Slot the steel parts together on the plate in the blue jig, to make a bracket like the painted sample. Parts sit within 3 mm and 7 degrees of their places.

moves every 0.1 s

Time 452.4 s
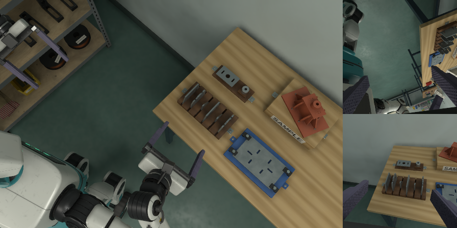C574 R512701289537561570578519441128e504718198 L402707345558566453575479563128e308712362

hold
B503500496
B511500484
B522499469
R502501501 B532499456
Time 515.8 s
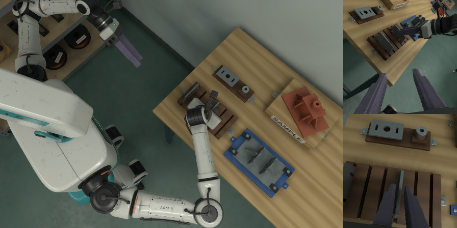C574 R547773334534587536572500431018e530717235 L472734369561560448502434425053e363722418

R503508504
hold
R500500500
R500500500500500500482
hold
hold
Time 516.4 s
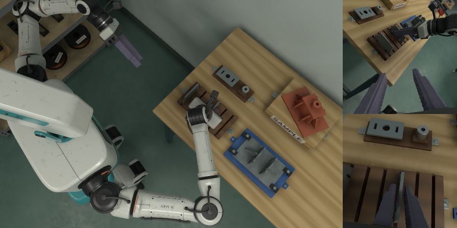C574 R547776335534587536572500431007e530718236 L472734369561560448502434425053e363722418

R500500500
hold
hold
R502489499500501500500
R505477496500504500500
R513474488500510499500
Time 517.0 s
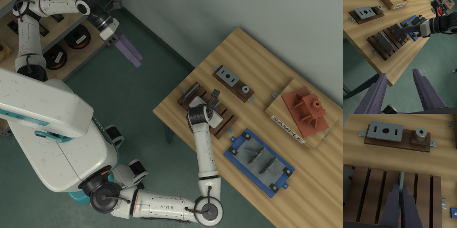C574 R548771335534587536571501430005e530717236 L472734369561560448502433425053e363722418

R523479479499517498500
R524484479500518499500
R523485478500519500500e499489495
R523486478500519500500
R522487478500519500500
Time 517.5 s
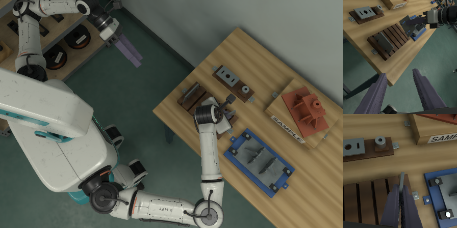C574 R561762323545587521543500410005e529712234 L472734369561560448502434425053e363722418

R522489478500518500500
R522488478500518499500
R522488478500519499500
R522489478500519500500
R522489478500518500500
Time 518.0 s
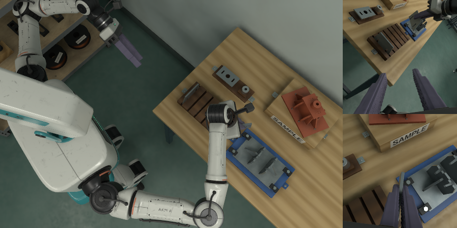C574 R573757310549587504508500400005e529709234 L472734369561560448502434425053e363722418

R521489478500518499500
R521489478500518499500
R521490478500519500500
R521491478500519500500
R520491478499518499500
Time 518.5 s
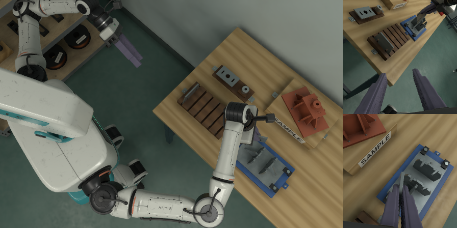C574 R585751298547587487472500404005e530707237 L472734369561560448502434425053e363722418

R520492478499518499500
R520493478500518499500
R520495478500518500500
R519497479500518500500
R517503481500516499500
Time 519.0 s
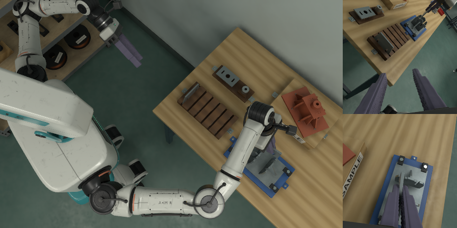C574 R596749286539587471441499420005e530706244 L472734369561560448502434425053e363722418

R514509485500513499500
R508510491500508499500
R503507498
R500503500
hold
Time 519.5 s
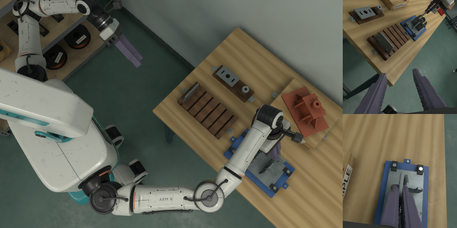C574 R600753281536587466431500428005e530707247 L472734369561560448502434425053e363722418

hold
hold
R500500500
R500501501499500500500
R500503501
R499504501
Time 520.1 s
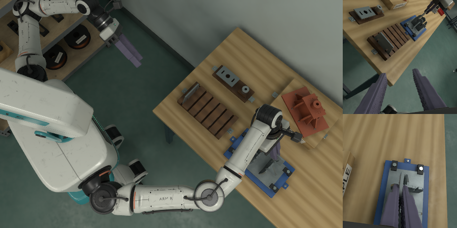C574 R600754282536587465431500428005e530708247 L472734369561560448502434425053e363722418

R499504500
R500504500
R500504500
R500504500
R500504500
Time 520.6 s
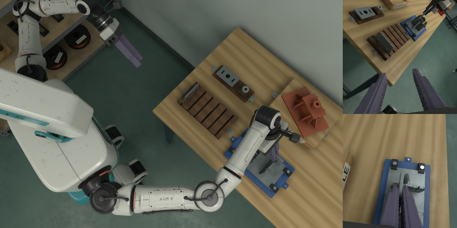C574 R600757282536587465431500428005e530709247 L472734369561560448502434425053e363722418

R499504500
R499504500
R500504500
R500504500
R500504500
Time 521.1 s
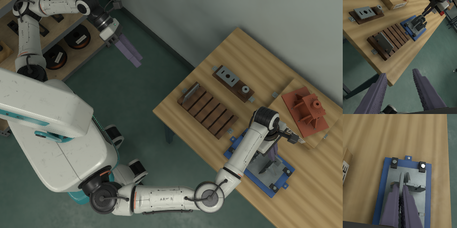C574 R600760282536587465431500428005e530710246 L472734369561560448502434425053e363722418

R500504500
R499504501
R499504501
R500505500
R500505500
